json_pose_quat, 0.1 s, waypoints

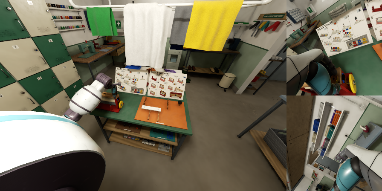R 396 -562 411, 91 39 15, 39 -92 3, 119, tips 21 -14 152, 30 130 154, 6 130 155. L 524 682 194, 0 -1 -100, -70 -71 1, 28, tips 22 -33 153, 30 -83 154, 6 -82 154. Base. Head 37 39. Camera 133 52 750, 62 47 -63, 61 -79 0
{"right": {"position": [0.396, -0.562, 0.411], "rotation": [0.139, -0.637, -0.142, -0.745], "gripper": 0.119, "thumb": [0.021, -0.014, 0.152], "index": [0.030, 0.130, 0.154], "middle": [0.006, 0.130, 0.155]}, "left": {"position": [0.524, 0.682, 0.194], "rotation": [0.005, 0.926, -0.379, 0.002], "gripper": 0.028, "thumb": [0.022, -0.033, 0.153], "index": [0.030, -0.083, 0.154], "middle": [0.006, -0.082, 0.154]}, "base": [0.000, 0.000, 0.000], "head": [0.653, 0.679]}

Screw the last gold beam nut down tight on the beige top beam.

{"right": {"position": [0.397, -0.562, 0.411], "rotation": [0.140, -0.638, -0.144, -0.743]}, "left": {"position": [0.525, 0.683, 0.193], "rotation": [-0.001, 0.962, -0.273, -0.004], "gripper": 0.024, "thumb": [0.022, -0.035, 0.153], "index": [0.030, -0.081, 0.154], "middle": [0.006, -0.078, 0.154]}, "base": [0.000, 0.000, -0.001], "head": [0.651, 0.679]}
